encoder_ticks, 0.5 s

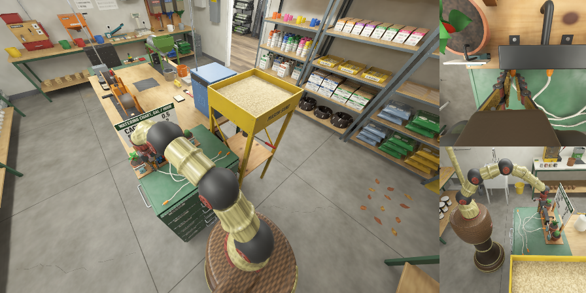R joints -10 41 26 63 0 50 8, 738 130 53, -1 0 -100, 3 -100 0, 11. Torso joints 438. Base. Camera 44 145 906, 50 -42 -76, -63 -77 1
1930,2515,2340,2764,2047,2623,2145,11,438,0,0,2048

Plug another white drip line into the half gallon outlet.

1934,2489,2343,2783,2047,2628,2153,34,438,0,0,2048
